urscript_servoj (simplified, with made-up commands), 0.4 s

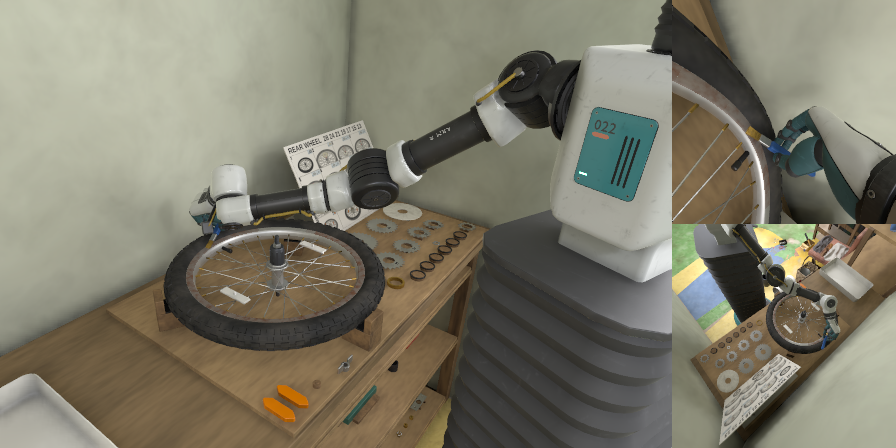R joints 31 40 37 -15 -56 27, 387 -745 918, -44 -36 -82, 64 -77 0, 9, tips 15 33 124, 24 56 126, 7 57 125, -10 43 56, -22 42 51. Torso joints 444. Base. Camera 706 316 1477, -48 -75 -45, -85 52 4
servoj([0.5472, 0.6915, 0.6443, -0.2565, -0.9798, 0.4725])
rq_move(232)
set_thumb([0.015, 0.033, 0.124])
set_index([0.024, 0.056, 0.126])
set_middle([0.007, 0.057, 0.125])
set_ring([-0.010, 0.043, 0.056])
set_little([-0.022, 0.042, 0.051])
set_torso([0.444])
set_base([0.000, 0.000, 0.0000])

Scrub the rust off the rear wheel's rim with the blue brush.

servoj([0.5370, 0.7328, 0.5935, -0.2582, -1.1486, 0.6819])
rq_move(255)
set_thumb([0.017, 0.055, 0.116])
set_index([0.022, 0.046, 0.122])
set_middle([0.006, 0.047, 0.120])
set_little([-0.021, 0.041, 0.052])
